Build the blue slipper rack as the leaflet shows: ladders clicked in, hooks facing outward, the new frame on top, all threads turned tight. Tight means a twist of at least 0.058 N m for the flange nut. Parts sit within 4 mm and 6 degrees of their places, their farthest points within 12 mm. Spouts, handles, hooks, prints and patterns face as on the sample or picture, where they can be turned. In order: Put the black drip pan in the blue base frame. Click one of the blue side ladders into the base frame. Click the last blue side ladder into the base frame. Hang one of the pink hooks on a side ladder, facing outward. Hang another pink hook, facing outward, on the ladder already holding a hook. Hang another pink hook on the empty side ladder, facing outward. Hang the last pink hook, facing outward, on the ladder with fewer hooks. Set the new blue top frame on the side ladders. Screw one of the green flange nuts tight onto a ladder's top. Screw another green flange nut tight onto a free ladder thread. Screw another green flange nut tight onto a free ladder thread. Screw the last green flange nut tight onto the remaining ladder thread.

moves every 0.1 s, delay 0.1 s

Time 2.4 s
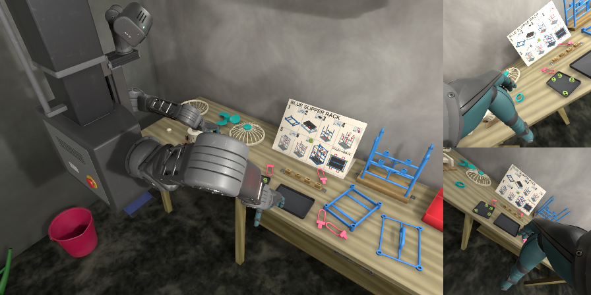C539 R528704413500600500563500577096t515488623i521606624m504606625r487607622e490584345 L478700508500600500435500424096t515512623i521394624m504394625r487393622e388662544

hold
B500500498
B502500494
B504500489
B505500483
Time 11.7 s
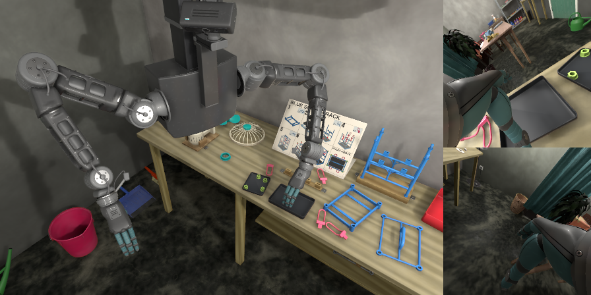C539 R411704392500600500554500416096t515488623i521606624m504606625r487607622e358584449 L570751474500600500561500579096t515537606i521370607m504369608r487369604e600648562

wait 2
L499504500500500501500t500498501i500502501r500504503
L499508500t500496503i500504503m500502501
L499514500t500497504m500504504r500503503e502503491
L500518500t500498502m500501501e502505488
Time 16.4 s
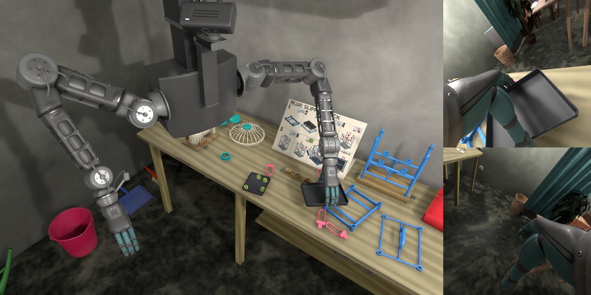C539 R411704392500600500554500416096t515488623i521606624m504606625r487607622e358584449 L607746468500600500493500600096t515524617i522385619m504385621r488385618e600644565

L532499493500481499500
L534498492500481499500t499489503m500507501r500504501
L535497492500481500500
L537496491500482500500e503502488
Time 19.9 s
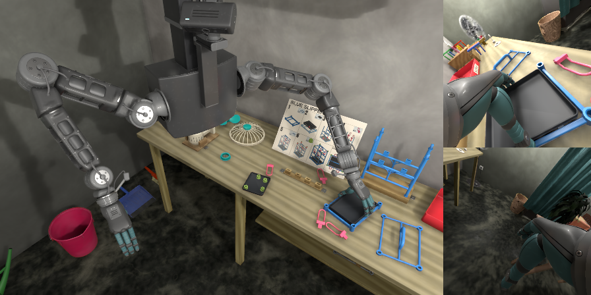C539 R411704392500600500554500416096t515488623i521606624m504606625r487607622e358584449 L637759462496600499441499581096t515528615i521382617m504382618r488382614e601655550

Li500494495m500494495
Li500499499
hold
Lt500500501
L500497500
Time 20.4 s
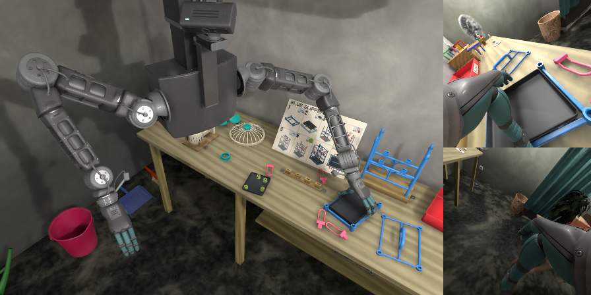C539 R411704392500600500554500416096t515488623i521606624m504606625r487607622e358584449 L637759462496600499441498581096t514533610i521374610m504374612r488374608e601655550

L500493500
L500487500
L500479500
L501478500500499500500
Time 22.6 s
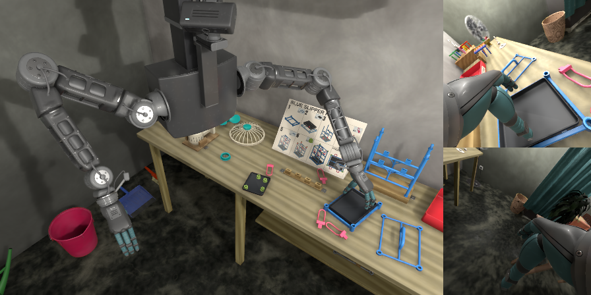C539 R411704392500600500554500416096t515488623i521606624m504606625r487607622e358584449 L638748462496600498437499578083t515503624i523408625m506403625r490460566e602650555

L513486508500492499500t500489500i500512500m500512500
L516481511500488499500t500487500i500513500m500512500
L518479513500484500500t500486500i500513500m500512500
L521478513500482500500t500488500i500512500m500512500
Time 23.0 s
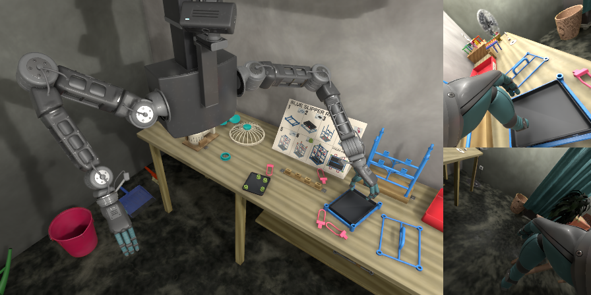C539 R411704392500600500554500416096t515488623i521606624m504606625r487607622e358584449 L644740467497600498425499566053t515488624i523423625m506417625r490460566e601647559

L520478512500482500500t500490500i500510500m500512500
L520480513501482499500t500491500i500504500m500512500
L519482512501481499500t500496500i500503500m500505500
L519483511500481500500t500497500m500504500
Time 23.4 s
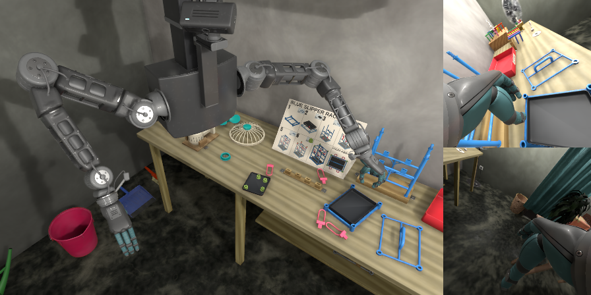C539 R411704392500600500554500416096t515488623i521606624m504606625r487607622e358584449 L653732473498600498409499542031t515477624i523431625m506431625r490460566e601644562

L519483511500481500500t500501500i501500500m500501500
L519484512501481499500t500495499i500502500m500504499r500500499
L518485512501482499500t500497500i500501500m500501500r500501500
L518487512500482500500t500494499i500503499m500502499r500500499
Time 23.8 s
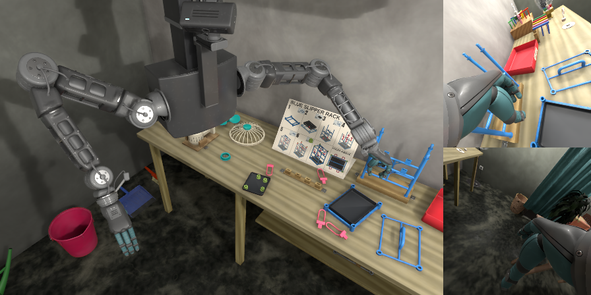C539 R411704392500600500554500416096t515488623i521606624m504606625r487607622e358584449 L661725478499600498401499515025t515474624i524433625m506434625r490460566e601643561

L519487512500481500500t500500501i500499500m500499500r500500501e502497494
L520487512501481500500t500501500e503498490
L520488512501481499500e502500491
L520490513501481499500t500501500m500499501e502501490
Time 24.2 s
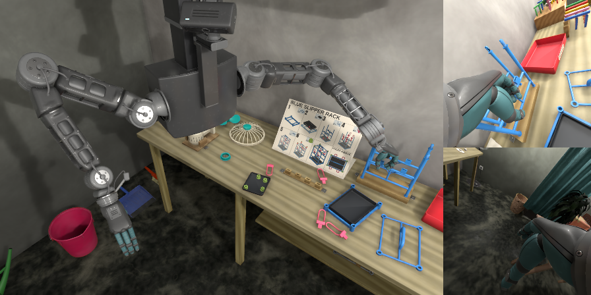C539 R411704392500600500554500416096t515488623i521606624m504606625r487607622e358584449 L669719484500600498401499486026t515473624i524433625m506433625r490460567e602643558

L520490513501482500500
L521490514500482500500
L521491515500481500500
L522492517501481500500
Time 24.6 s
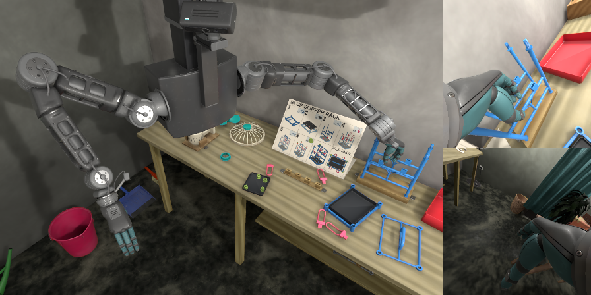C539 R411704392500600500554500416096t515488623i521606624m504606625r487607622e358584449 L678715491500600498409499459027t515474624i524433625m506432626r490460567e603643554

L523492516501482500500
L525493518501482499500
L526495520501482499500
L525501519501483500500
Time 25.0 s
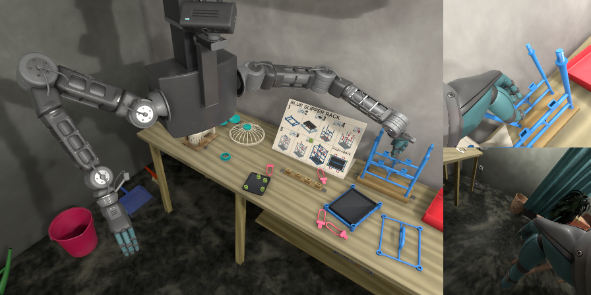C539 R411704392500600500554500416096t515488623i521606624m504606625r487607622e358584449 L689712499500600499423500436027t515474624i524433625m506432626r490460567e604645546

L522508516500485500500
L514512512500489500500
L507513507501493499500
L502510502501497499500
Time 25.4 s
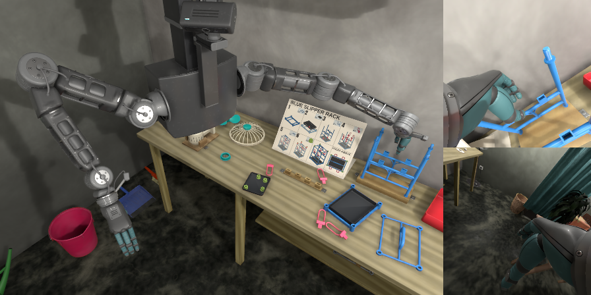C539 R411704392500600500554500416096t515488623i521606624m504606625r487607622e358584449 L695717505500600500436500423027t515474624i524433625m506432626r490460567e604649535

L500506500
hold
L501501500
hold
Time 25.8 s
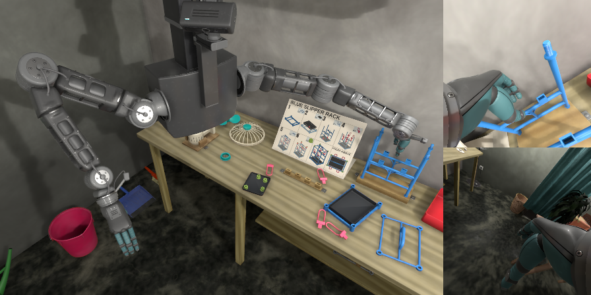C539 R411704392500600500554500416096t515488623i521606624m504606625r487607622e358584449 L695718505500600500436500423027t515474624i524433625m506432626r490460567e604649534

hold
hold
hold
L499504499t500497500i500501500m500502500r500500499
L499508498t501490498i500504499m500505498r500500498
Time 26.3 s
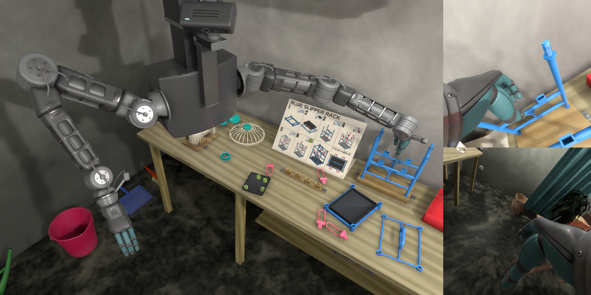C539 R411704392500600500554500416096t515488623i521606624m504606625r487607622e358584449 L695719504500600500436500423026t515473624i524433625m506433626r490460566e604650534

L499515497499500500500t500497499i500501500m500502499r500500499
L499519496499501500500t501490497i499505499m500505498r500500498
L499519498t500501500i500499500m500500501r500500501
L500515499t500493498i500504499m500504499r500500499
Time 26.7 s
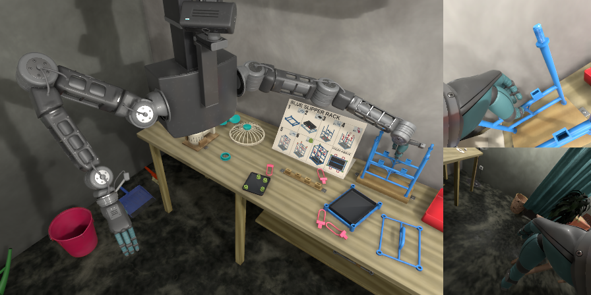C539 R411704392500600500554500416096t515488623i521606624m504606625r487607622e358584449 L695726503500600499435499424013t516465622i523437624m506437624r490460565e603653531

L500511500t501486496i499507498m500507498r500500497
L500507500t500502501i500499500m500501500r500500501
Lt499510503i501497502m500496502
Lt499513504i501496502m500495502
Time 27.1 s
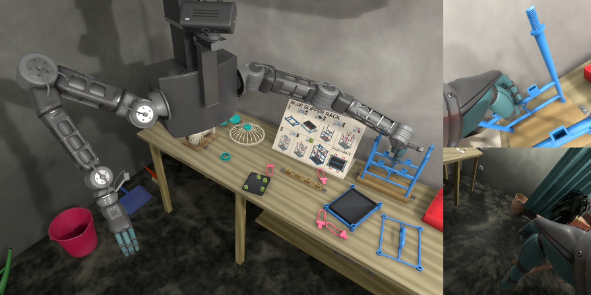C539 R411704392500600500554500416096t515488623i521606624m504606625r487607622e358584449 L695729503500600499435500424012t516465623i523437625m506439624r490460565e602655529

hold
Lt500502500m500499500
Li500501500
L500500500
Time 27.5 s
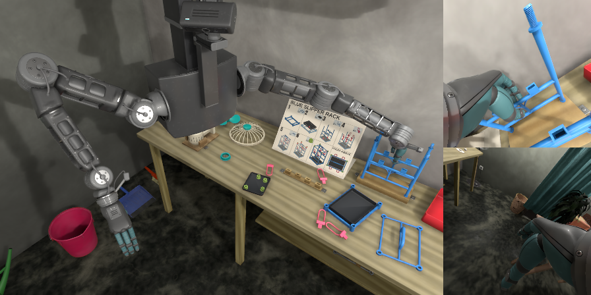C539 R411704392500600500554500416096t515488623i521606624m504606625r487607622e358584449 L695729503500600499435500424021t515471624i524436626m506436625r490460566e602655529

Lt500499500
hold
hold
hold
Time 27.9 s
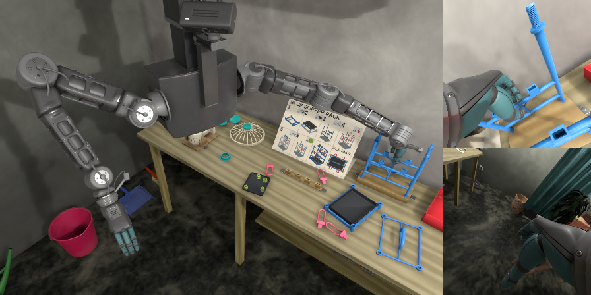C539 R411704392500600500554500416096t515488623i521606624m504606625r487607622e358584449 L695729503500600499435500424019t515470624i524436626m506436625r490460566e602655528

Lt500497500i498503500m498504500
Lt501491500i498505500m498506499
Lt501491500i498505499m498506499
Lt501492499i499507498m499507498
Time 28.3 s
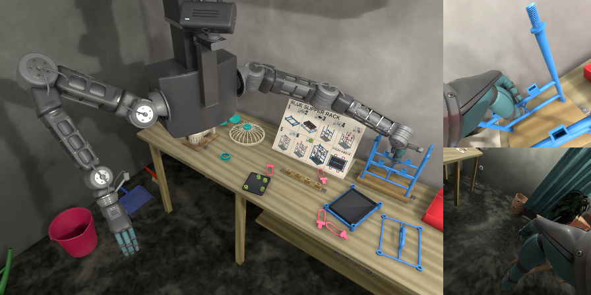C539 R411704392500600500554500416096t515488623i521606624m504606625r487607622e358584449 L695729503500600499435500424008t516464625i522441625m504441625r490460566e602655528

Lt500493499i499507498m500507498
Lt500488498m500507498
Lt501484496m501507498
Lt501482494
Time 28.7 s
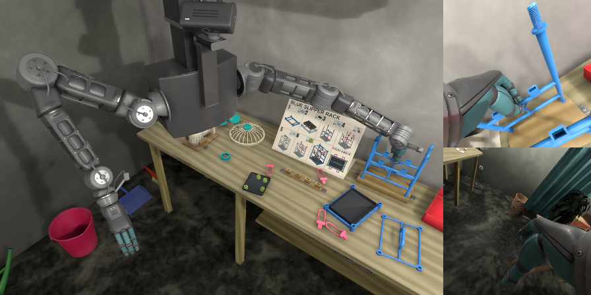C539 R411704392500600500554500416096t515488623i521606624m504606625r487607622e358584449 L695729503500600499435500424006t515463626i521442625m504443625r490460566e602655528

Lt500484495m501507497
Lt499485495
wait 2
L500496500
L500490500
L500485500
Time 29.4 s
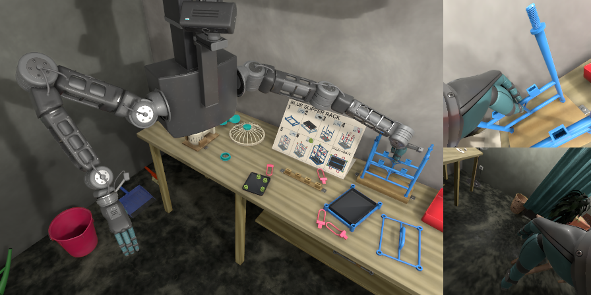C539 R411704392500600500554500416096t515488623i521606624m504606625r487607622e358584449 L695728503500600499435499424005t515462625i521442625m504442625r490460566e603654530

L500482500e504488510
L499476502500503501500
L498468504500506501500
L495460507500510500500
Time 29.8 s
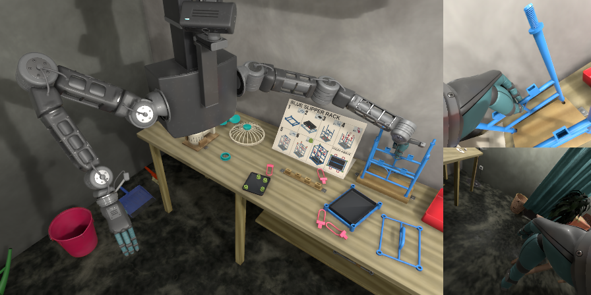C539 R411704392500600500554500416096t515488623i521606624m504606625r487607622e358584449 L694719503500600499433499426005t515462625i521441625m504442625r490460566e604648538

L492455508500513500500
L490453509500515500500
L488454508500517501500
L486456507500518501500
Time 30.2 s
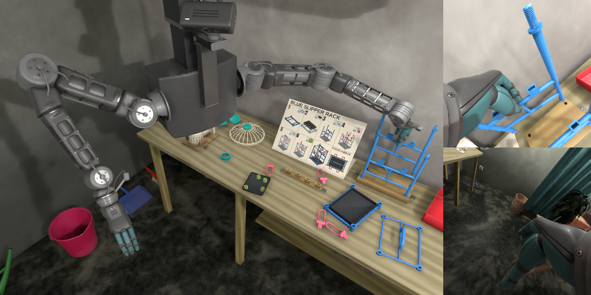C539 R411704392500600500554500416096t515488623i521606624m504606625r487607622e358584449 L691700507500600500419500441005t515462625i521441626m504442625r490460566e603639557

L484457506499517501500
L481459503499517500500
L479462500500518500500
L475467496500518501500
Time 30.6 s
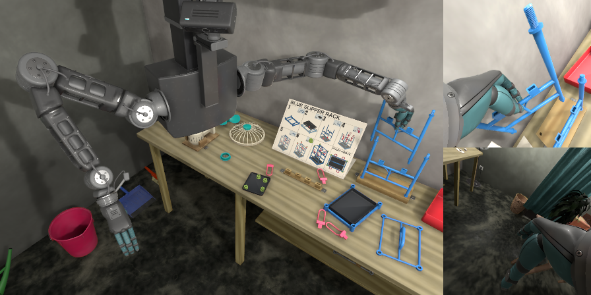C539 R411704392500600500554500416096t515488623i521606624m504606625r487607622e358584449 L683681509500600499407500464005t515462625i521441626m504442625r490460566e598633571

L472471492500518501500
L469479487500518500500
L467486482500518500500
L465494479500519501500
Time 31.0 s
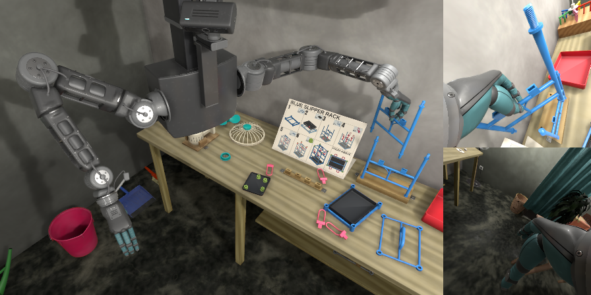C539 R411704392500600500554500416096t515488623i521606624m504606625r487607622e358584449 L670670504500600500400500491005t515462625i521441626m504442625r490460566e594631579

L466501478500519501500
L467508478500518500500e497501507
L468512478500518500500e498503506
L469517479500518500500
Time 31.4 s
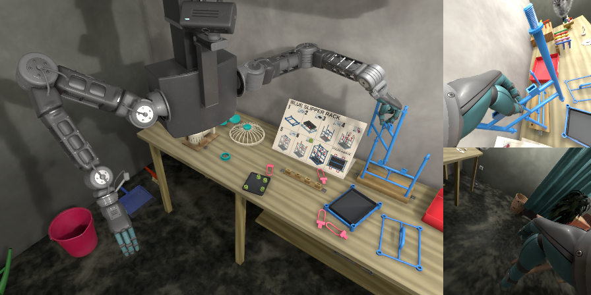C539 R411704392500600500554500416096t515488623i521606624m504606625r487607622e358584449 L656672494500600500402500519005t515462625i521441626m504442625r490460566e592631582

L470521480500518500500
L471526482500518501500
L473529483499518501500
L475533485500518500500
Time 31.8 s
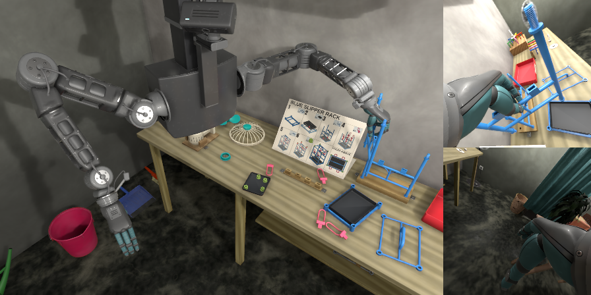C539 R411704392500600500554500416096t515488623i521606624m504606625r487607622e358584449 L643681485500600500411500545005t515462625i521441626m504442625r490460566e591631583

L476536487500518500500
L477539489500517500500
L479541491499516500500
L481542493499515500500
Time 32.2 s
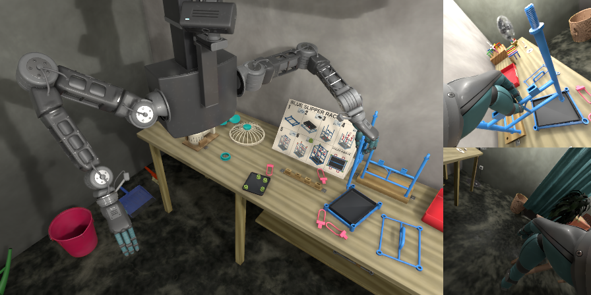C539 R411704392500600500554500416096t515488623i521606624m504606625r487607622e358584449 L633698479501600500425501567005t515462625i521441626m504442625r490460566e592631582

L484540495500514500500
L489535497500511500500
L494528498500508500500
L497520499500504500500
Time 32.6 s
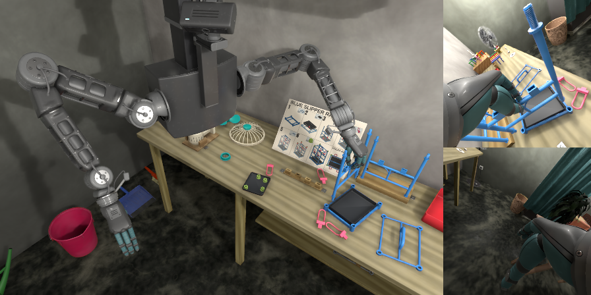C539 R411704392500600500554500416096t515488623i521606624m504606625r487607622e358584449 L627714477500600499439501580005t515462625i521441626m504442625r490460566e594633579

L499513500500502500500
L500506500
hold
L500501500
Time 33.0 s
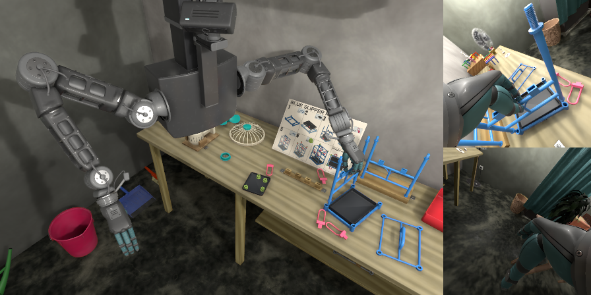C539 R411704392500600500554500416096t515488623i521606624m504606625r487607622e358584449 L626719476500600499442501581005t515462625i521441626m504442625r490460566e594634578

L500501500
hold
hold
hold
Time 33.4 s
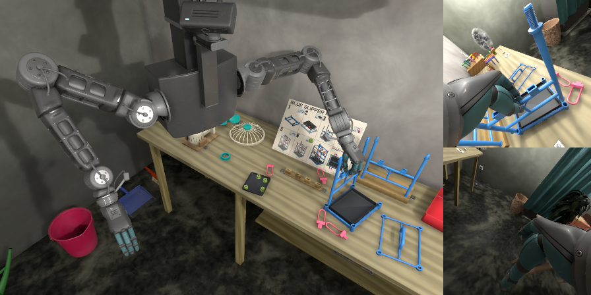C539 R411704392500600500554500416096t515488623i521606624m504606625r487607622e358584449 L626719476500600499442501581005t515462625i521441626m504442625r490460566e594634578

L500503499502503501500
L500507498503506502500
L500507498
L500506500
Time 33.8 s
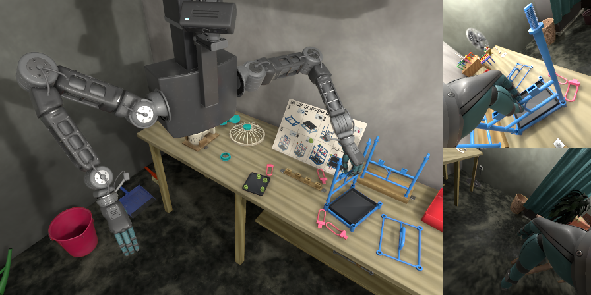C539 R411704392500600500554500416096t515488623i521606624m504606625r487607622e358584449 L626722476499600502446498584005t515462625i521441626m504442625r490460566e595635577

L499505501
L500505500
hold
hold
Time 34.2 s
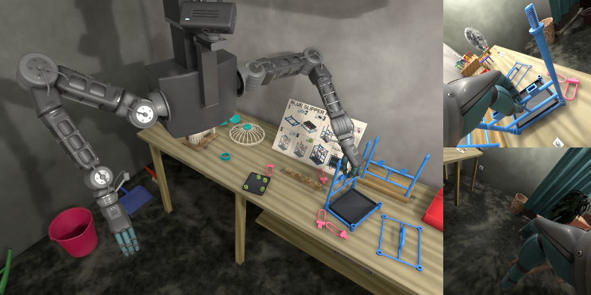C539 R411704392500600500554500416096t515488623i521606624m504606625r487607622e358584449 L626724476499600502446498584005t515462625i521441626m504442625r490460566e596636576

hold
L500503500t501488496i502504498m502504498
L500507500t504467485i500514494m501513493r500500498
L500510500t507452468i497524488m500522486r500500497
L500510501t507448462i495527486m499526484r500500497
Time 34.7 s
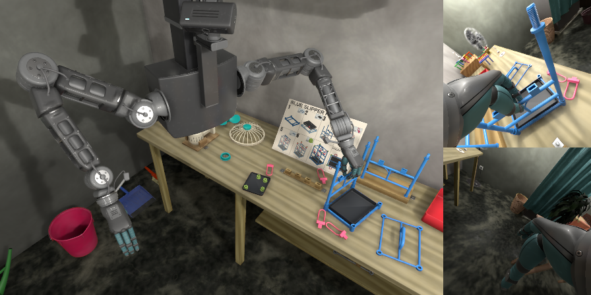C539 R411704392500600500554500416096t515488623i521606624m504606625r487607622e358584449 L626726476499600502446498584004t517461625i524441625m506442625r490460565e596636575

L499509501r500500497
L498509502i494527486r500500497
L497512503t507450463r500500497
L496517505r500499497
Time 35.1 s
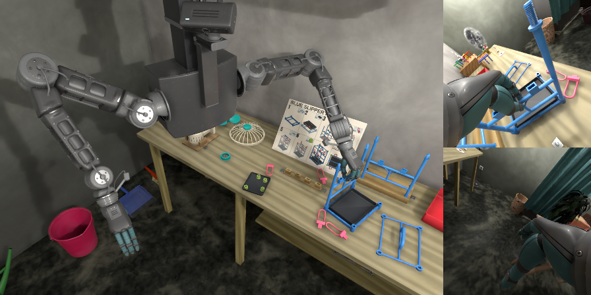C539 R411704392500600500554500416096t515488623i521606624m504606625r487607622e358584449 L626728476499600501446499584002t517459624i524442625m506442625r490460561e596637575

L496516504t506454466i495528485m499525484r500499497
L495518506t507454465i495525487m499524485r500499497
L494519507502500501500
L495518507
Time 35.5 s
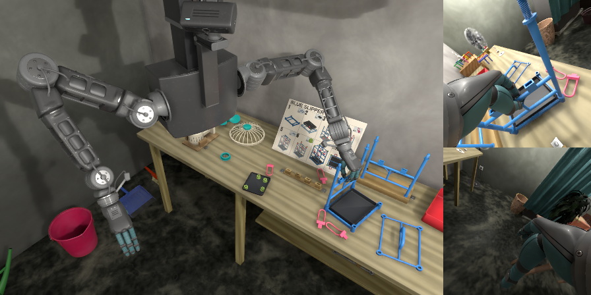C539 R412704392500600500554500416096t515488623i521606624m504606625r487607622e358584449 L626731477500600500446500584000t516456623i523443624m506444624r490459557e596637575

L496516506m499523486r500499499
L496512504
L497508503
L498505502
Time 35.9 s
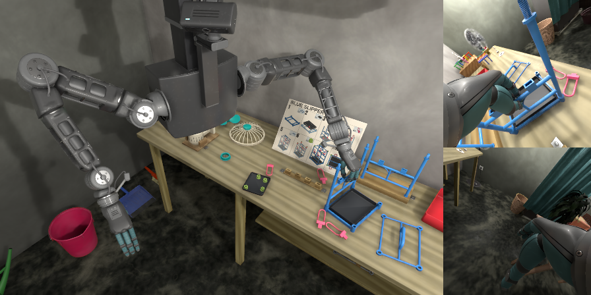C539 R411704392500600500554500416096t515488623i521606624m504606625r487607622e358584449 L626730477500600501447499584000t516456623i524443624m506444624r490458556e596637575

L498504501
hold
hold
L499500500500500500500
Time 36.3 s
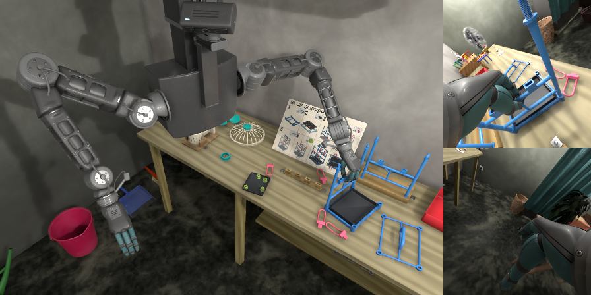C539 R411704392500600500554500416096t515488623i521606624m504606625r487607622e358584449 L626730477499600502446498584000t516456623i524443624m506443624r490458556e596637574

hold
hold
hold
L500501500t504469483i497516494m499515492
L499503501t500494498i499503499m500503499
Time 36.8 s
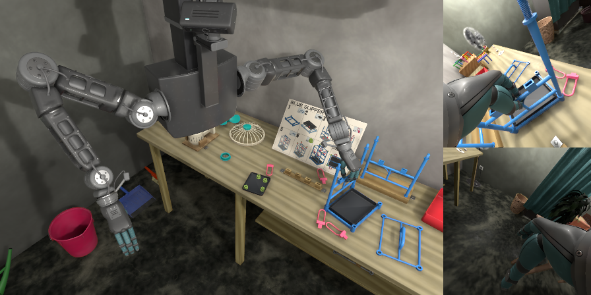C539 R411704392500600500554500416096t515488623i521606624m504606625r487607622e358584449 L626730477500600502446498584000t516456623i524443625m506443624r490458556e596637574

L499504501t500502500i500498500m501498500
L499505502501500501500t500503499i500496499m501496500
Lt500511500i500492500m501491501r500501502
L500503501t500518500i500486500m501486501r500501505
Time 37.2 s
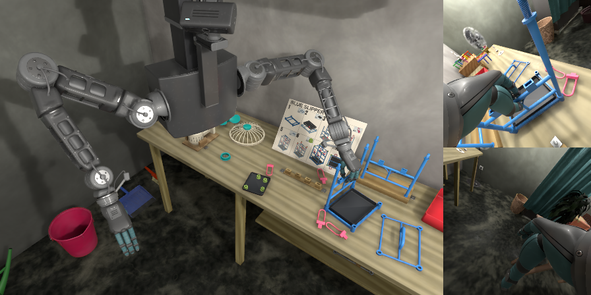C539 R411704392500600500554500416096t515488623i521606624m504606625r487607622e358584449 L625731477499600502447498584004t516459623i524440624m505440624r490458556e597637574

Lt499514501i500486501m501486501r500501505
Lt499507501i500496501m501496500r500501506
Li500504501m500503500r500501505
L500499500i500506500m500505500
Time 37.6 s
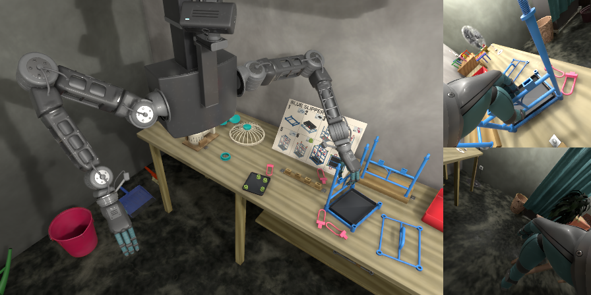C539 R411704392500600500554500416096t515488623i521606624m504606625r487607622e358584449 L625732477499600502447497584032t515474624i524427626m506428625r490459563e597638574

Lm500503500r500500502
Li500502500
L500497500i500501500r500500501
L500492500
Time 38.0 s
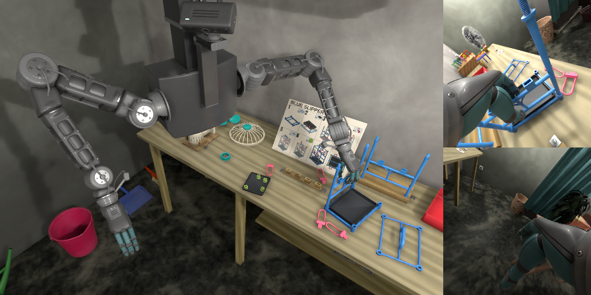C539 R411704392500600500554500416096t515488623i521606624m504606625r487607622e358584449 L625731477499600502447497584027t515474624i524432626m506432625r490460566e596637574

L500486500500499500500
L500477499500498500500
L504472498500495500500
L511473497500489500500
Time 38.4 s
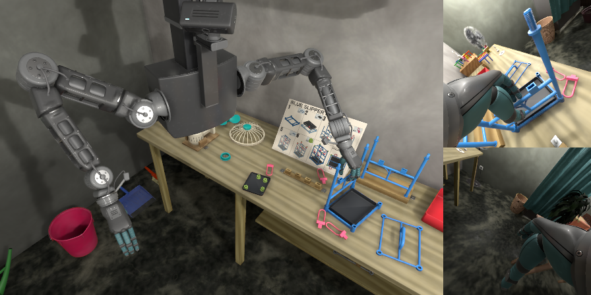C539 R411704392500600500554500416096t515488623i521606624m504606625r487607622e358584449 L626723477499600502445498583027t515474625i524433625m506432625r490460566e595635577

L517477495500484500500
L520483493500481500500
L522488493499481499500
L523492495499481499500
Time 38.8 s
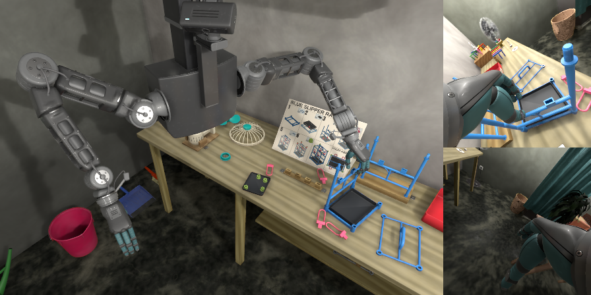C539 R411704392500600500554500416096t515488623i521606624m504606625r487607622e358584449 L633714475498600502426498567027t515474625i524433625m506432625r490460566e596636574

L522493496500481500500
L522494497500481500500
L521496498500481499500
L521497499500481499500
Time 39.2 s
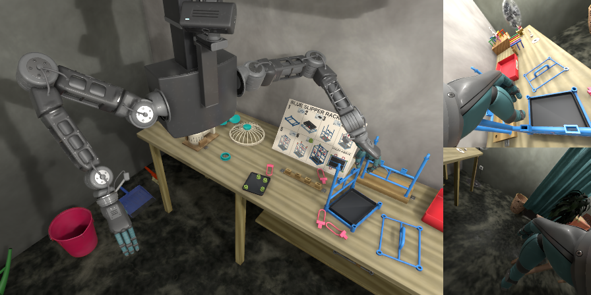C539 R411704392500600500554500416096t515488623i521606624m504606625r487607622e358584449 L643712474498600501410498543027t515474625i524433625m506432625r490460566e599638569

L520497501500481499500
L520497502500481499500
L520498504500481500500
L519499505500481500500
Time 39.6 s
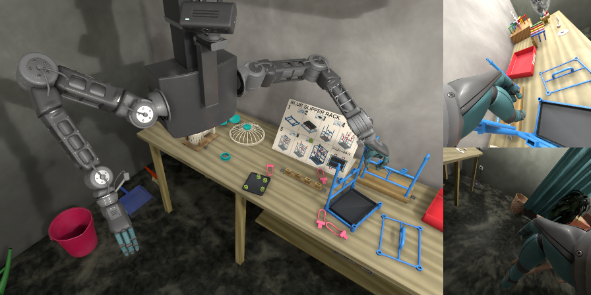C539 R411704392500600500554500416096t515488623i521606624m504606625r487607622e358584449 L652710475499600500401499516027t515474625i524433625m506432625r490460566e601640563

L519499507500481499500
L518499509500481499500
L518500509500481499500
L518500509500481499500e503502486
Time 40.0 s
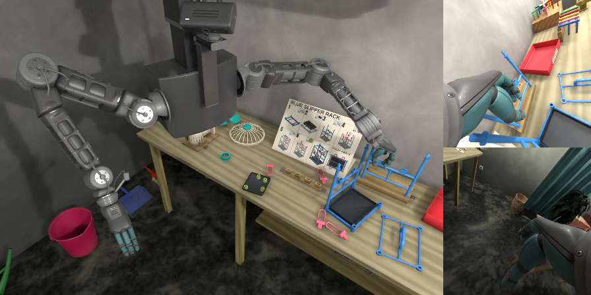C539 R411704392500600500554500416096t515488623i521606624m504606625r487607622e358584449 L660710478499600499401499487027t515474625i524433625m506432625r490460566e602642558

L518500509500481500500e503501485
L520500510500481500500
L520501510501481500500
L521501509501481499500
